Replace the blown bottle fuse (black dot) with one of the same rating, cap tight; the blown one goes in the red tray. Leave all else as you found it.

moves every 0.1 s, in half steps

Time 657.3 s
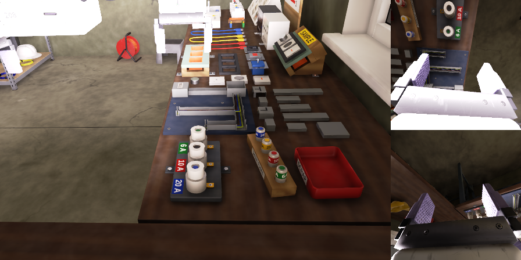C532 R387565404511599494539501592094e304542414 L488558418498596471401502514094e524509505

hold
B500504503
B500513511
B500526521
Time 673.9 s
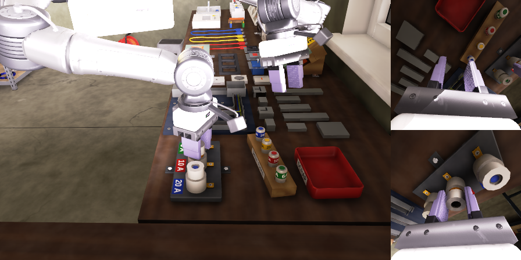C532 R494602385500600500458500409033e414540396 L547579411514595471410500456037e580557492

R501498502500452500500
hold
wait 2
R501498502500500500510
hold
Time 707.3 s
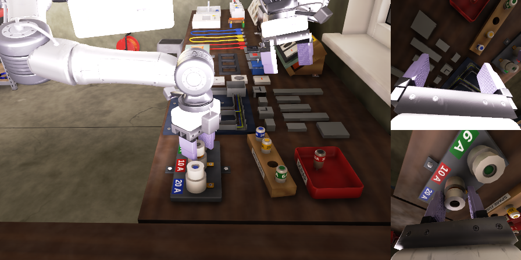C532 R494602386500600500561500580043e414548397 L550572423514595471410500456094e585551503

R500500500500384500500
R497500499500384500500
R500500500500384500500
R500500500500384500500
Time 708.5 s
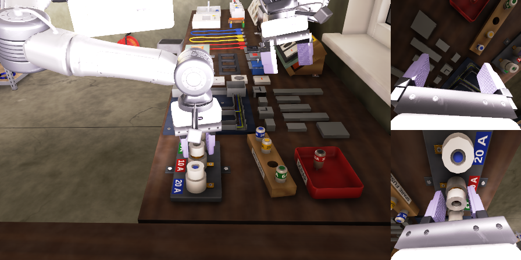C532 R494602386500600500403500475043e414542396 L550572423514595471410500456094e585551503

R500498500500416500500
R500500500500442500500
R500502500500468500500
R500500500500486500500
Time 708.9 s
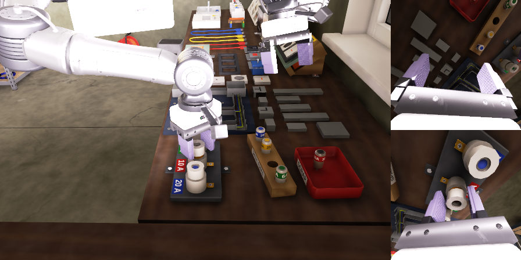C532 R494602386500600500418500443043e414541396 L550572423514595471410500456094e585551503

hold
hold
R498500501500500500460
R498500501500500500460
R500500500500500500460
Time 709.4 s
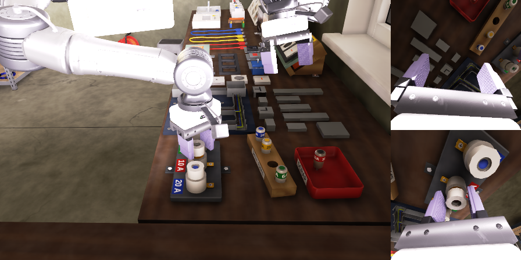C532 R494602386500600500419500441043e414541396 L550572423514595471410500456094e585551503

hold
R500500500500500500460
hold
R501500502500508500500
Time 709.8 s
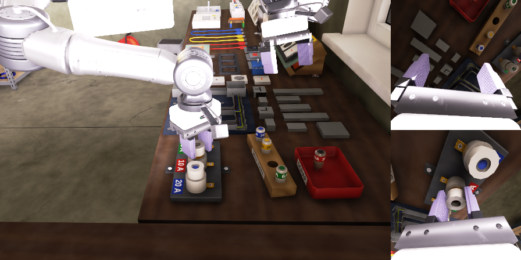C532 R494602385500600500419500441033e414541396 L550572423514595471410500456094e585551503

R501502502500546500500
R501502502500586500500
R501502502500608500500
R501502502500612500500
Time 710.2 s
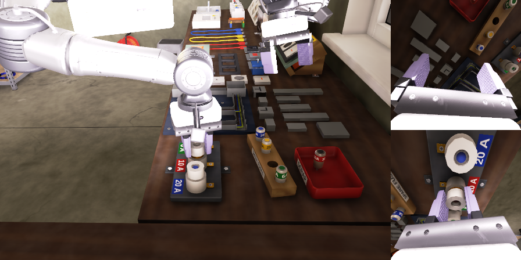C532 R494602385500600500401500487033e414541396 L550572423514595471410500456094e585551503

R501502502500612500500
R501502502500614500500
R501502502500614500500
R501502502500614500500
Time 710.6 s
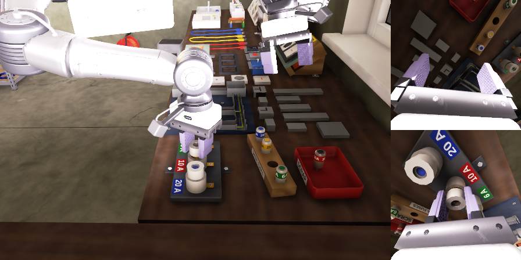C532 R494602385500600500422500563033e414543396 L550572423514595471410500456094e585551503

R501502502500612500500e499516503
R501502502500612500500
R503502501500614500500
R503502501500614500500
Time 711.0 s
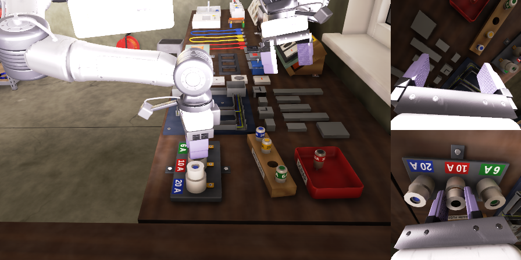C532 R494603386500600500491500600033e414546397 L550572423514595471410500456094e585551503

R503502501500614500500
R503502501500612500500
R503502501500612500500
R503502501500612500500
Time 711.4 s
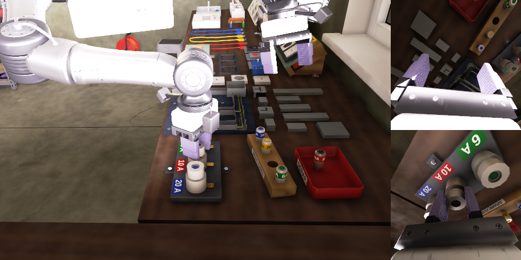C532 R494603386500600500565500576033e413548397 L549572423514595471410500456094e585551503

R503502501500614500500
R502502499500614500500
R502502499500614500500
R502502499500614500500
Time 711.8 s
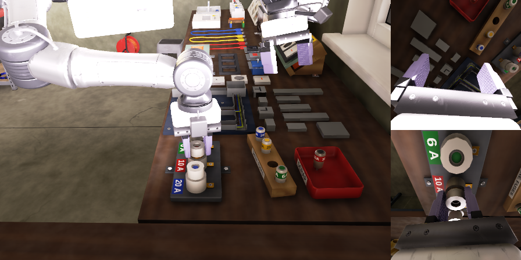C532 R494603386500600500600500505033e413550398 L550572423514595471410500456094e585551503

R500502500500614500500
R500502500500612500500
R500502500500612500500
R500502500500614500500
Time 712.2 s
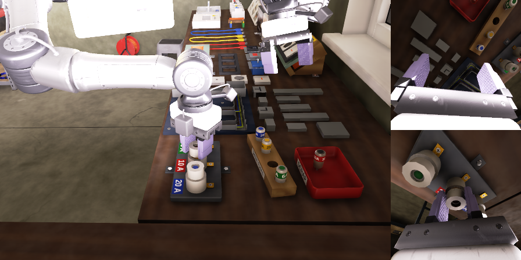C532 R494603386500600500579500439033e413553398 L550572423514595471410500456094e585551503

R500502500500614500500
R500502500500606500500e502524508
R500502500500568500500
hold
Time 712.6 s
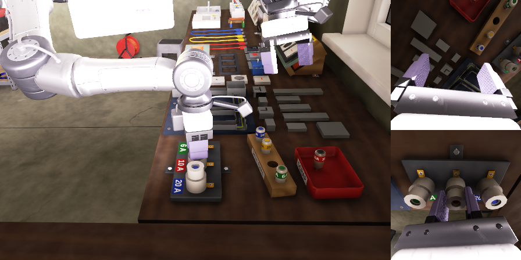C532 R494603386500600500515500401033e413557400 L550572423514595471410500456094e585551503

R500502500500504500500
hold
hold
R500502500500500500510
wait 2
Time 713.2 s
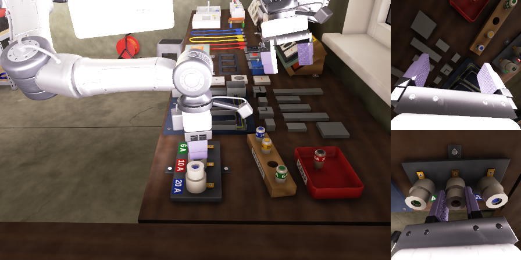C532 R494603386500600500510500401033e413557400 L550572423514595471410500456094e585551503

hold
hold
hold
R500498500500492500500
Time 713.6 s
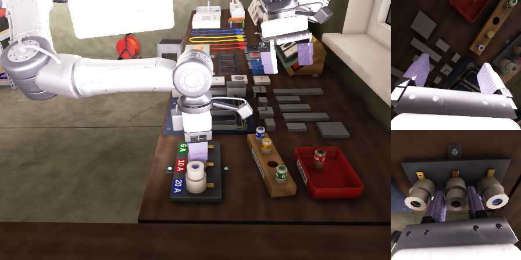C532 R494603386500600500510500401043e413557400 L550572423514595471410500456094e585551503

R500498500500454500500
R500500500500412500500
R500500500500388500500
R500500500500384500500
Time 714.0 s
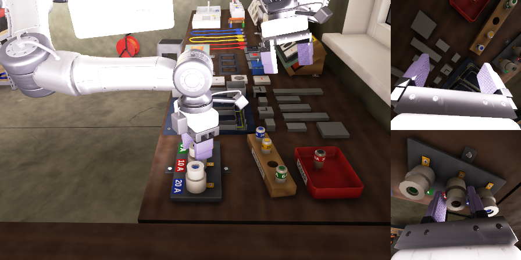C532 R494603386500600500558500419043e413555399 L550572423514595471410500456094e585551503

R500498500500384500500
R500500500500384500500
R500500500500382500500
R500500500500382500500
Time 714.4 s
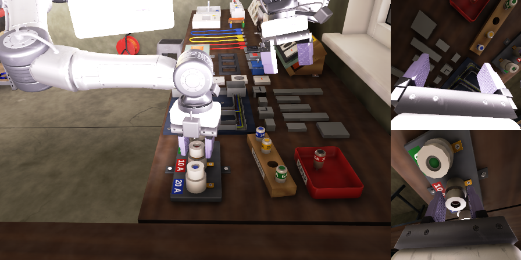C532 R494603386500600500597500477043e413551398 L550572423514595471410500456094e585551503

R500500500500384500500
R500500500500384500500
R500500500500384500500
R500500500500384500500
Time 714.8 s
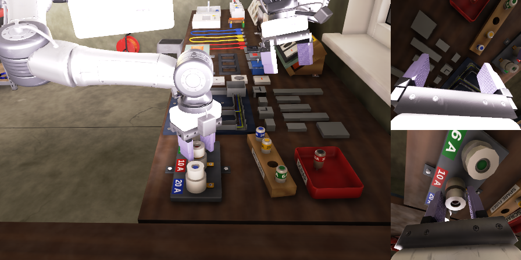C532 R494603386500600500576500565043e413548397 L550572423514595471410500456094e585551503

R500500500500384500500
R500500500500384500500
R500500500500384500500
R500500500500384500500
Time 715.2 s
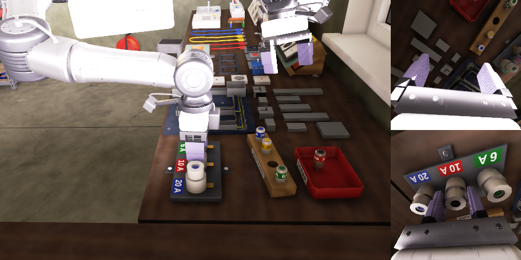C532 R494603386500600500503500600043e414546397 L550572423514595471410500456094e585551503

R500500500502384499500
R500498500500384500500
R500500500500384500500
R500500500500384500500
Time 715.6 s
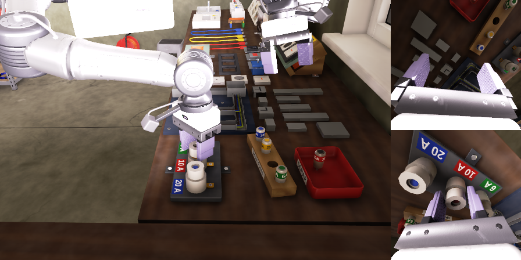C532 R494603386500600500436500577043e414544396 L550572423514595471410500456094e585551503

R500500500500382500500
R500500500500384500500
R500500500500384500500
R500500500500388500500
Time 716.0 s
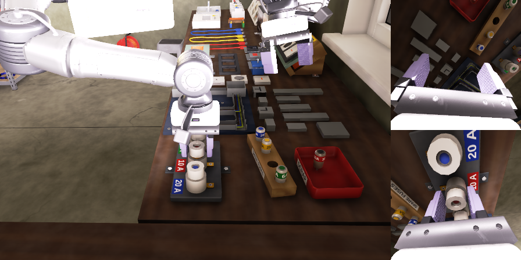C532 R494603386500600500400500495043e414542396 L550572423514595471410500456094e585551503

R500498500500404500500
R500500500500428500500
R500500500500456500500
R500500500500478500500
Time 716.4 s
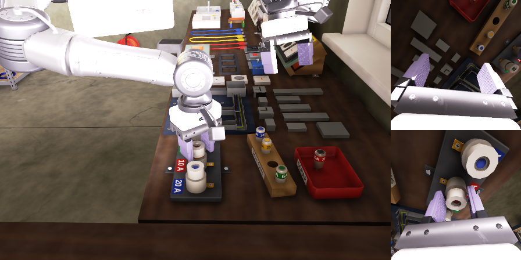C532 R494603386500600500417500444043e414541396 L550572423514595471410500456094e585551503

R500500500500492500500
hold
hold
R500500500500500500460
R500500500500500500460
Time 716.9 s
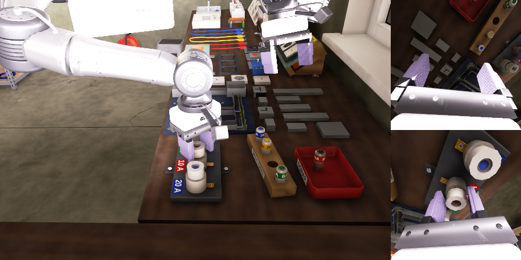C532 R494603386500600500419500441043e414541396 L550572423514595471410500456094e585551503

R500500500500500500460
hold
R500500500500500500463
hold
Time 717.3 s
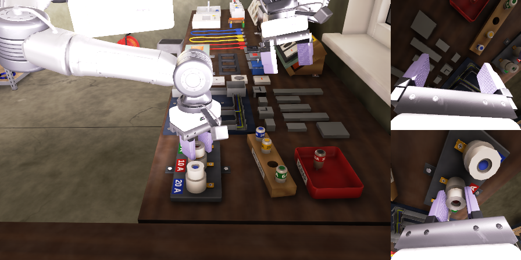C532 R494603386500600500419500441033e414541396 L550572423514595471410500456094e585551503

R500500500500508500500
R500500500500546500500
R500500500500586500500
R500500500500608500500
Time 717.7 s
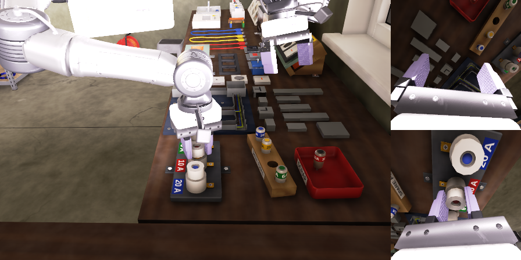C532 R494603386500600500403500477033e414542396 L550572423514595471410500456094e585551503

R500500500500614500500
R500500500500616500500
R500500500500614500500
R500500500500614500500
